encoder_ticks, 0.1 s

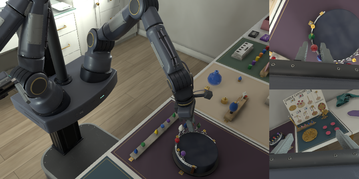R joints 87 -44 -24 149 60 78 72, 202 -353 300, 92 -19 -36, -29 -92 -27, 110. L joints -18 52 -6 78 -38 43 57, 623 110 99, 33 11 -94, 32 -95 0, 31. Torso joints 485. Base. Camera 804 -520 809, -45 61 -65, 80 60 0
3040,1548,1771,3740,2727,2938,2868,110,1840,2636,1979,2940,1615,2538,2697,31,485,0,0,2048

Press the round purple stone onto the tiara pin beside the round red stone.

3040,1548,1770,3739,2726,2938,2868,110,1834,2611,1985,2940,1622,2564,2686,31,485,0,0,2048
